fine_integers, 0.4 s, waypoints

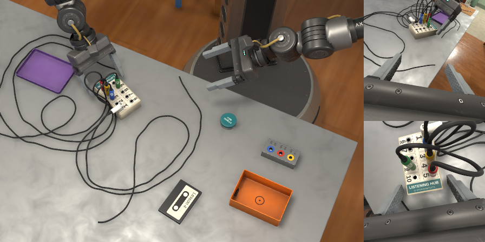R 309 -554 31, 45 27 -85, 52 -86 0, 90. L 369 -283 103, -11 -88 -47, -99 12 0, 92. Camera 1243 -544 1395, -49 11 -86, 18 98 2
30943,-55436,3129,-27796,-7751,-7891,8990,36946,-28309,10328,14456,-16347,8675,9173

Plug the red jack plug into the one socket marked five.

28611,-57033,9129,-27799,-7754,-7891,8990,36859,-28254,10300,14464,-16328,8674,9173
